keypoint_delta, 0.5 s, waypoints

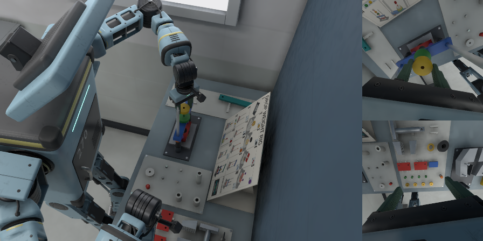R -88 928 253, 0 100 0, -9 0 -100, 110. L 17 973 759, 0 100 0, -82 0 -57, 47. Base. Camera 1182, 0 81 58, 100 -1 0

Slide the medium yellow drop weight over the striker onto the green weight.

R500500500 L500509500510500507491500494
